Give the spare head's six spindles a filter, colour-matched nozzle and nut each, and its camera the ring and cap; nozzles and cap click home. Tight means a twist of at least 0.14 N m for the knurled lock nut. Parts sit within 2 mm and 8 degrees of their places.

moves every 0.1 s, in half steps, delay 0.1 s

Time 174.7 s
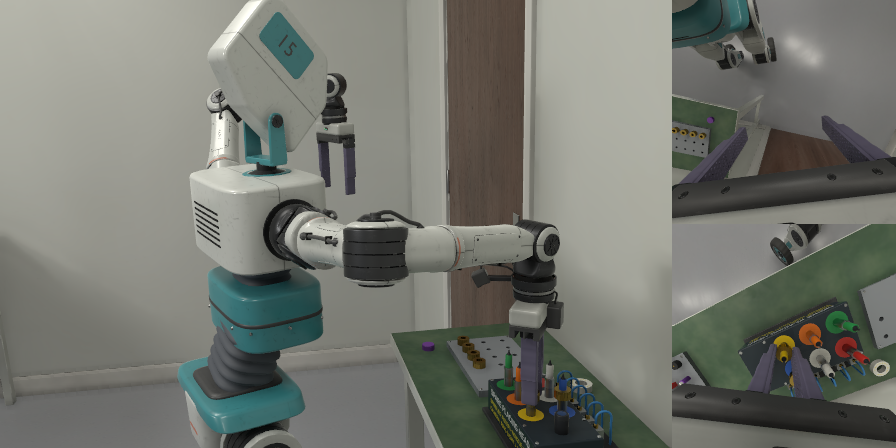C514 R573640502500600500556500583026e509564465 L498582683500600500455500589128e426525704

R500500500500610500500
R500500500500610500500
R502500502500612500500
R502500502500612500500
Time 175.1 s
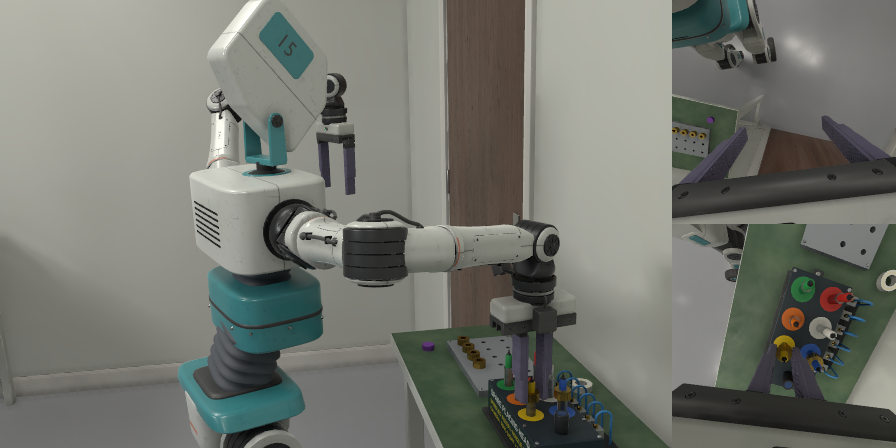C514 R573640502500600500599500515026e509563465 L498582683500600500455500589128e426525704

R502500502500610500500
R502500500500610500500
R502500500500610498500e500504500
R504500500500610498500
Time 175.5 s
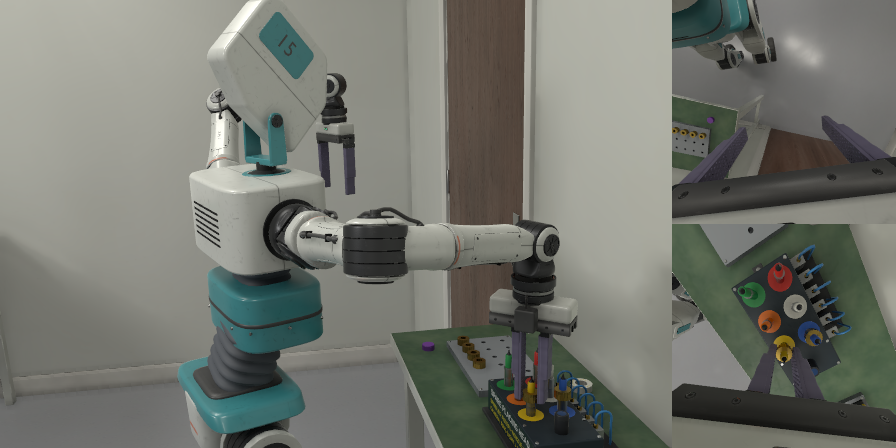C514 R573641502499600500577500437026e509562465 L498582683500600500455500589128e426525704

R504500500500610500500
R504500500500612500500
R504500500500612498500
R504500500498610498500
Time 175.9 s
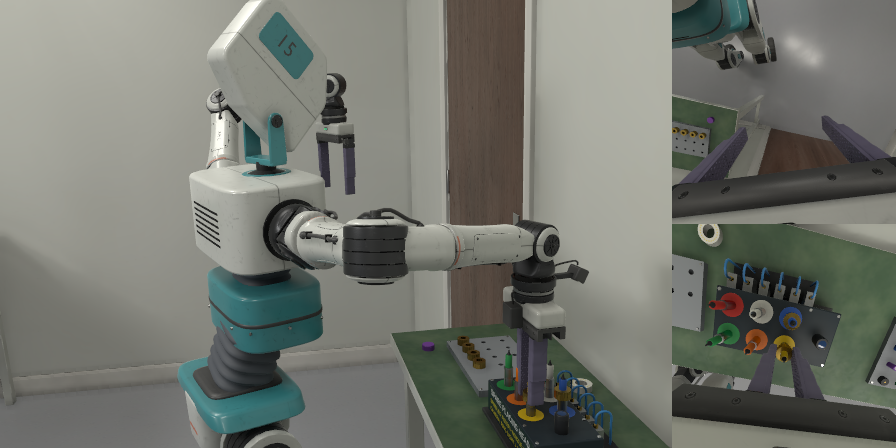C514 R573641503499600500506500400026e509562465 L498582683500600500455500589128e426525704

R504500498498610500500
R504500498500610500500
R504500498498612498500e500502500
R504500498498612498500
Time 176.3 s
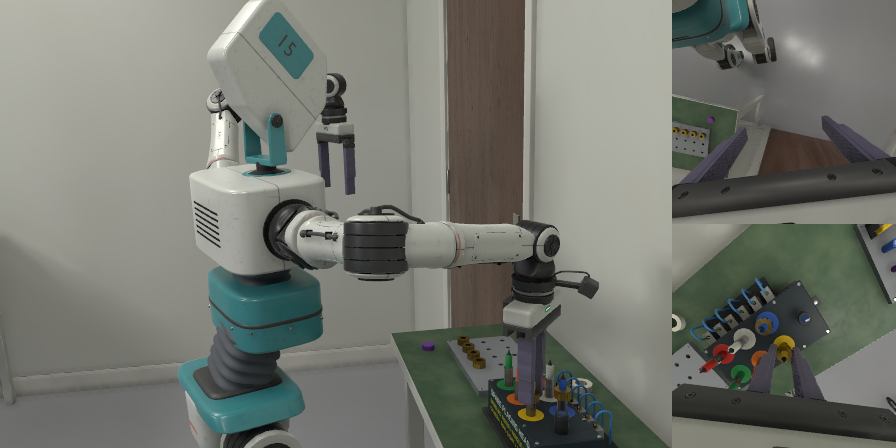C514 R573641503499600500431500428025e509561465 L498582683500600500455500589128e426525704

R504500498500610500500
R502500498500610500500
R502500498498610500500
R502500498498610500500
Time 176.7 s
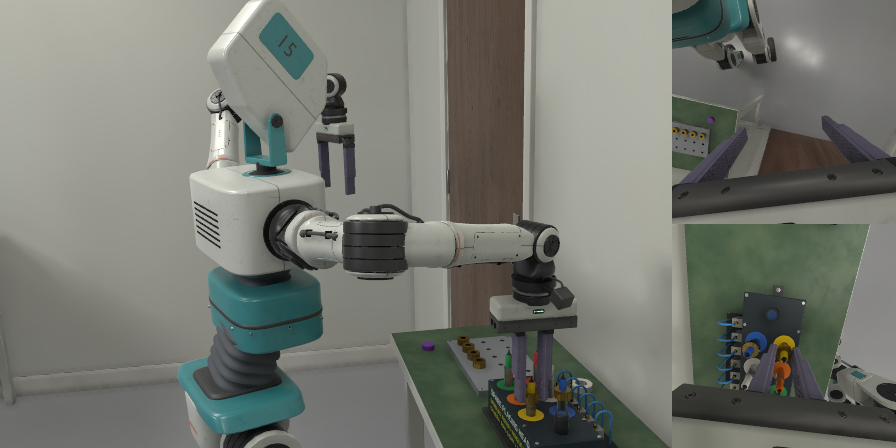C514 R573641503500600501400500503025e509561465 L498582683500600500455500589128e426525704

R502500498498604500510e502502500
R502500498500566500500
hold
hold
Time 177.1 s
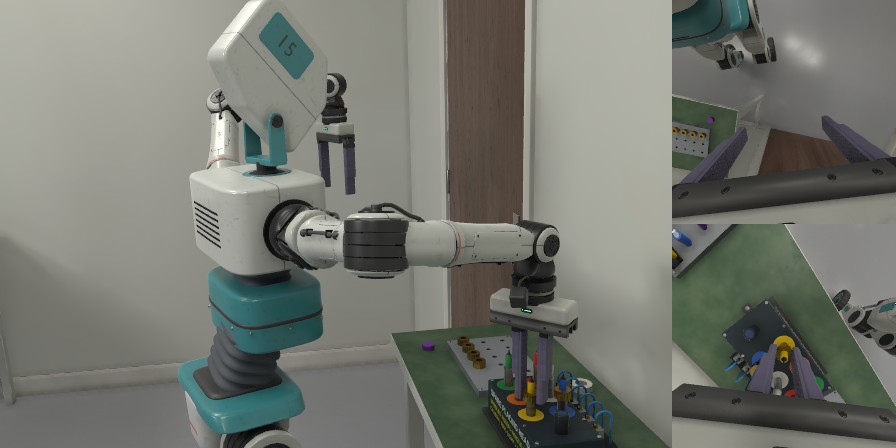C514 R573641503500600500425500566025e509560465 L498582683500600500455500589128e426525704

hold
R500500500500500500500
R498500500500492500500
R498500500500454500500
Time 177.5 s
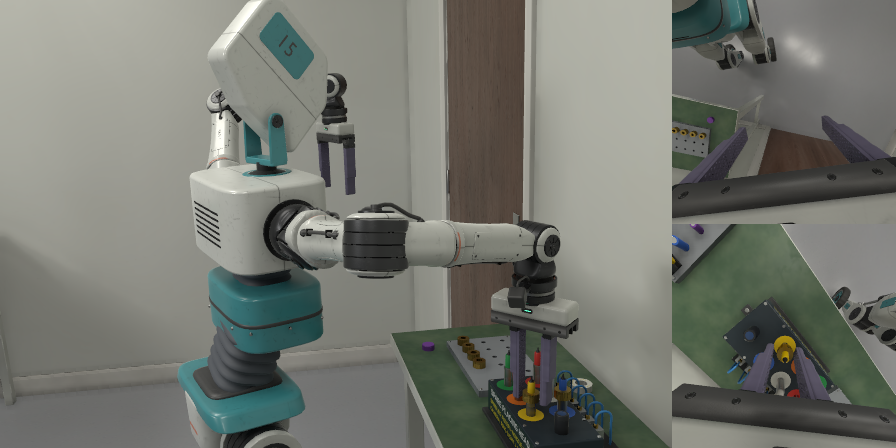C514 R573641502500600500426500567035e509560465 L498582683500600500455500589128e426525704

R500500500500416500500
R500500500500398500500
R500500500500394500500
R500500500500392500500
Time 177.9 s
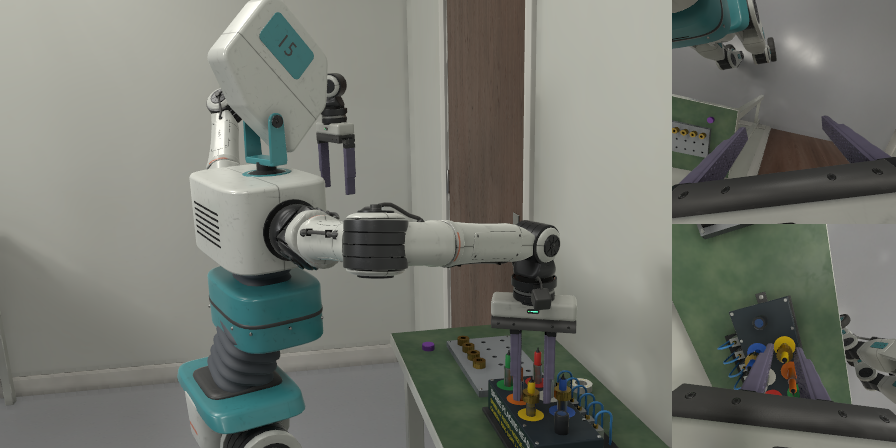C514 R573641502500600500402500521035e509560465 L498582683500600500455500589128e426525704

R500500500500392500500
R500500500500392500500e500510498
R500500500500392500500
R500502500500394500500
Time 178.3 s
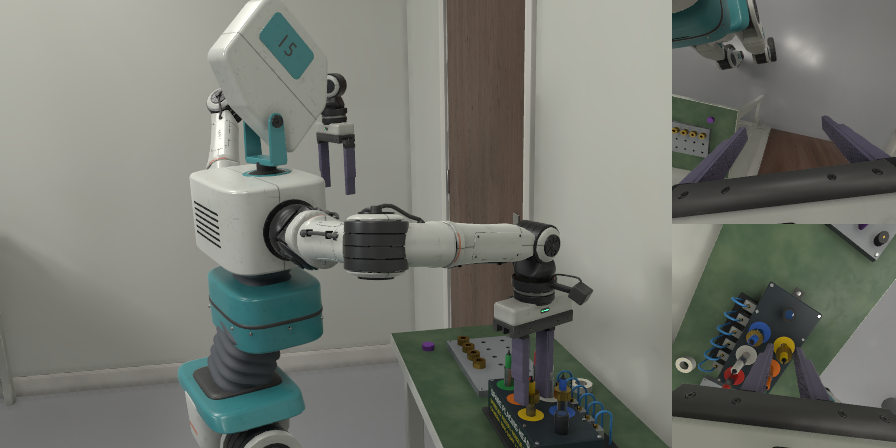C514 R573641502500600500417500444035e509561465 L498582683500600500455500589128e426525704

R500500500500394500500
R500500500500392500500
R500500500500392500500
R500500500500394500500
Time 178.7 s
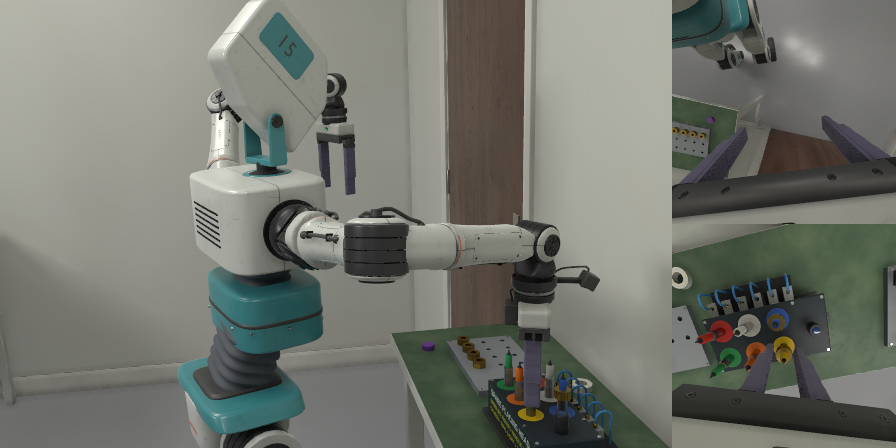C514 R573641503500600500483500401035e509562465 L498582683500600500455500589128e426525704

R500500500500394500500
R500500500500392500500
R500500500502392500500e498508498
R500500500502392500500
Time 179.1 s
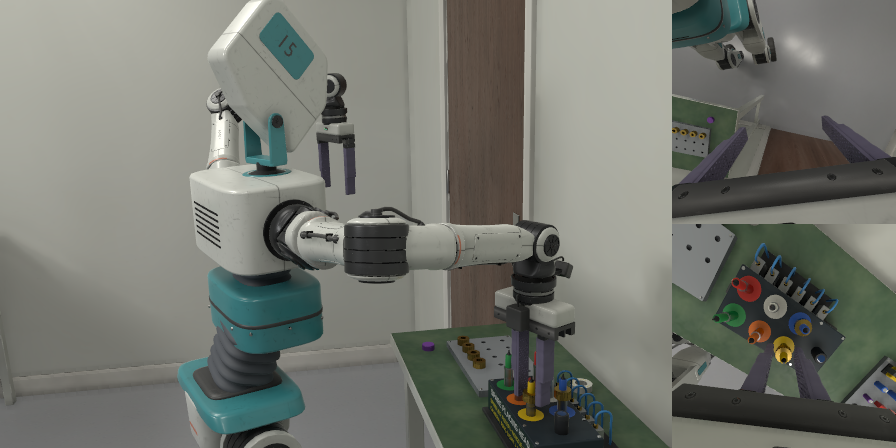C514 R573641503500600499560500420035e509562465 L498582683500600500455500589128e426525704

R500500500500394500500
R500500500500394500500
R500500500500392500500
R500500500500392500500
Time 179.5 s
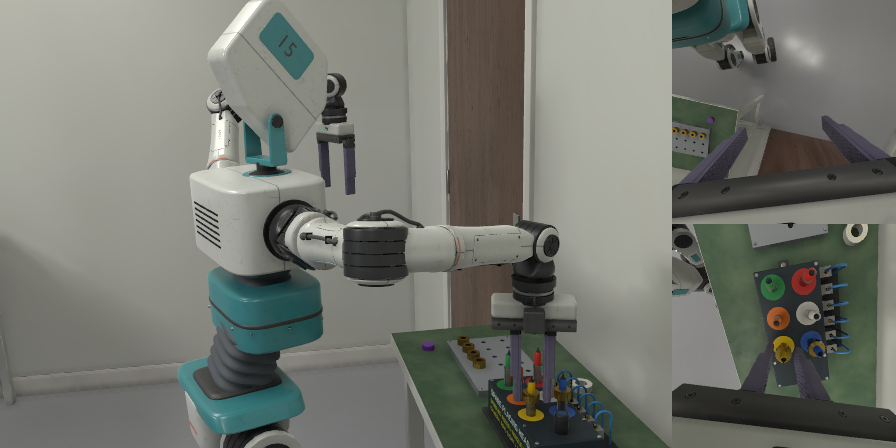C514 R573641503500600500599500487035e509563465 L498582683500600500455500589128e426525704

R500500500500394500500
R500500500500394500500
R500500500500392500500
R500500500500392500500
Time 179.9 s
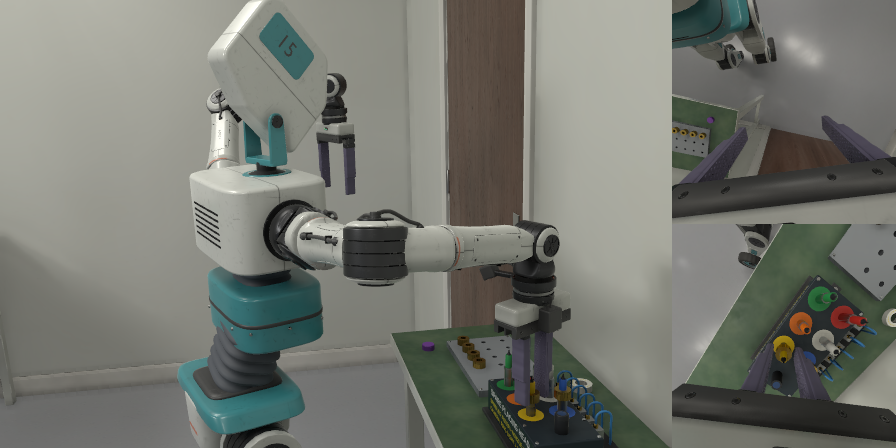C514 R573641503500600500578500562035e509563465 L498582683500600500455500589128e426525704

R500500500500400500500e500510498
R500500500500438500500
R500500500500478500500
hold
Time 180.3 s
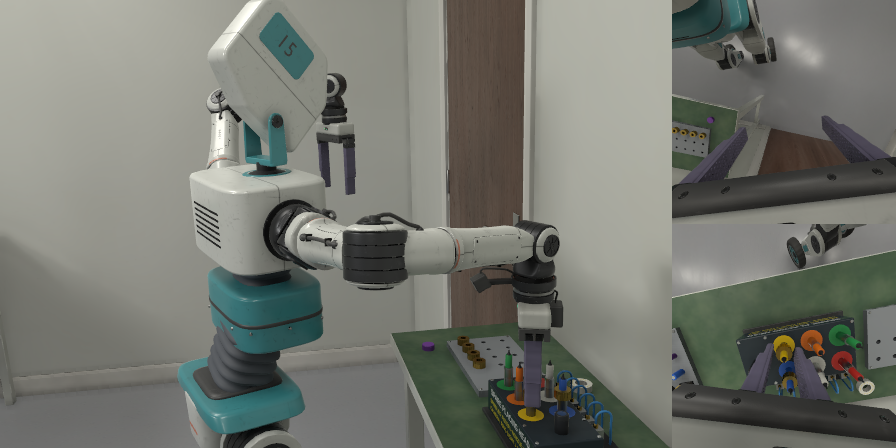C514 R573641503500600500522500597035e509564464 L498582683500600500455500589128e426525704

R500500500500500500481
hold
hold
hold
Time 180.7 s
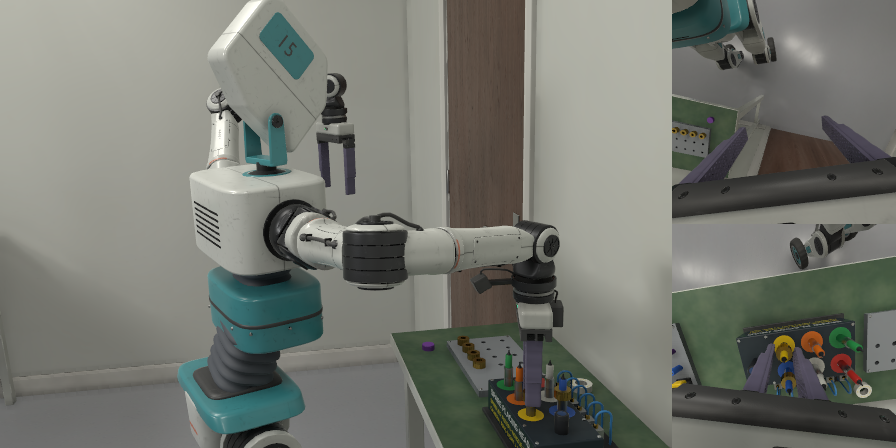C514 R573641503500600500521500598026e509564464 L498582683500600500455500589128e426525704

hold
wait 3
R500500500500546500500
R500500500500590500500
R500500500500606500500
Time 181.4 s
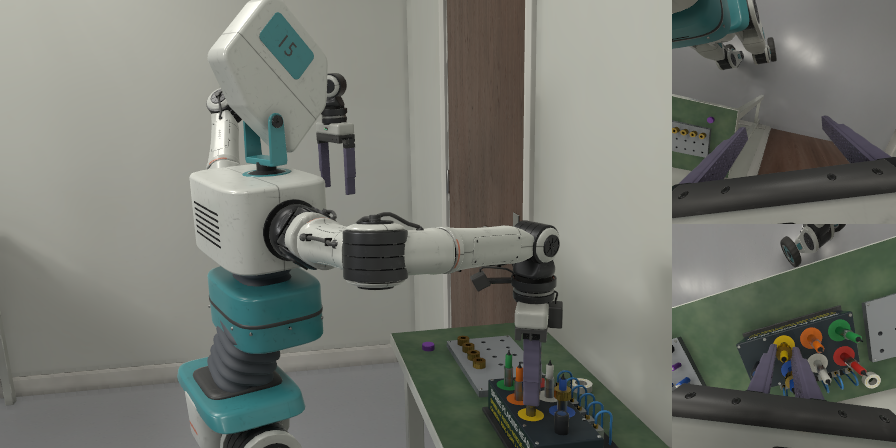C514 R573641502500600500543500590025e509564464 L498582683500600500455500589128e426525704

R500500500500606500500
R500500500500606500500
R500500500500608500500
R500500502500608500500
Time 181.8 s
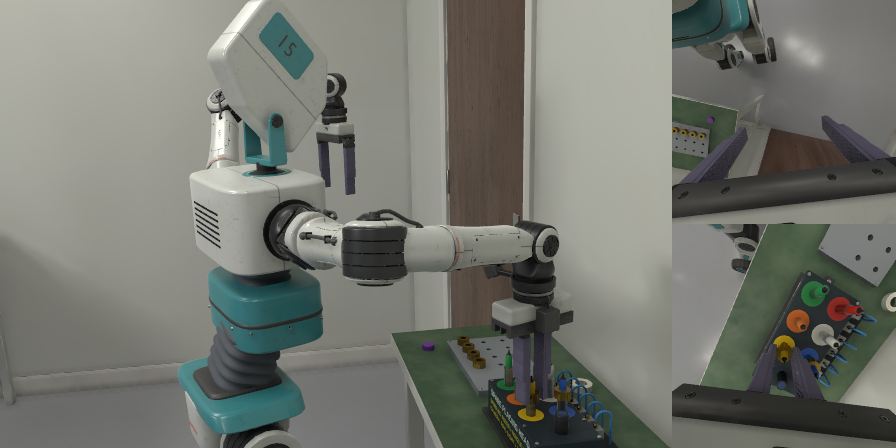C514 R573641502500600500595500533025e509563465 L498582683500600500455500589128e426525704

R502500502500608500500
R502500502500606500500e504508500
R502500502500606500500
R502500502500608500500
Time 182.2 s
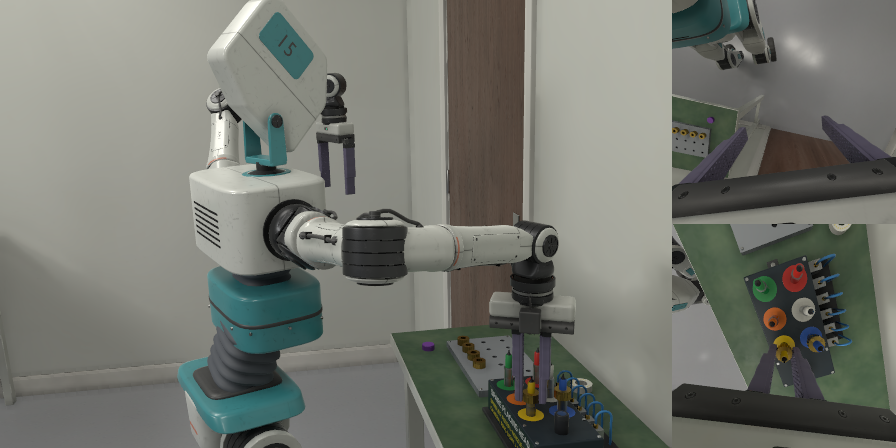C514 R573641502500600499589500455025e509563465 L498582683500600500455500589128e426525704

R504500502500608500500
R504500500502608500500
R504500500500610498500
R500500500498478500500
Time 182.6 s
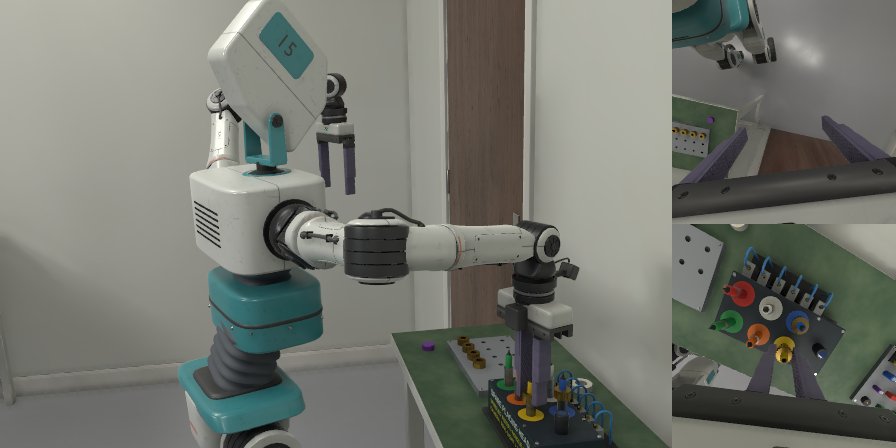C514 R573641503500600500530500405027e509562465 L498582683500600500455500589128e426525704

hold
hold
hold
hold
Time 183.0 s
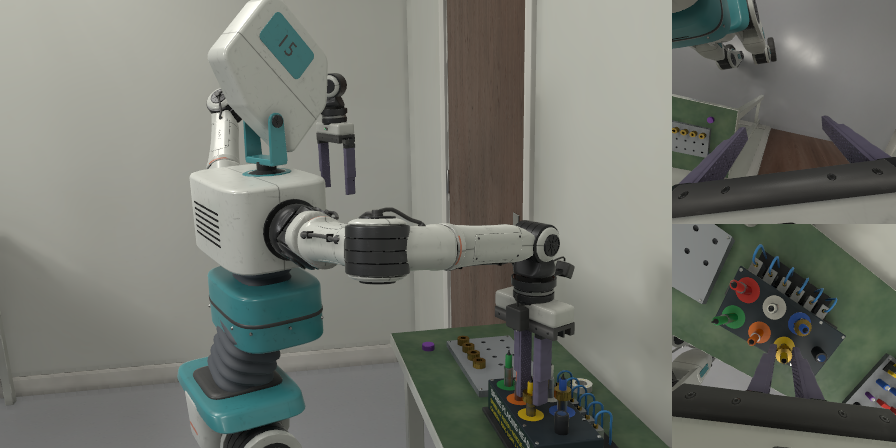C514 R573641503500600499548500413026e509562465 L498582683500600500455500589128e426525704

R498500500500544500500
R498500500500588500500
R498500500500606500500
R500500500500602500500
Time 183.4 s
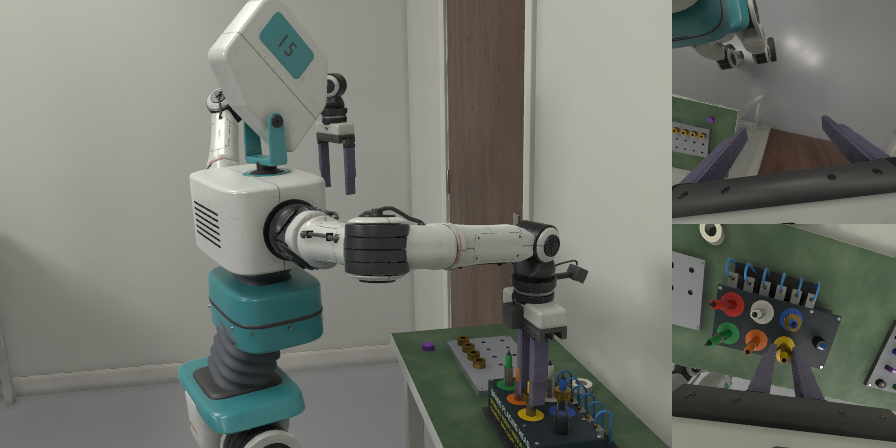C514 R573641503500600500509500400026e509562465 L498582683500600500455500589128e426525704

R500500500500496500500
hold
hold
hold
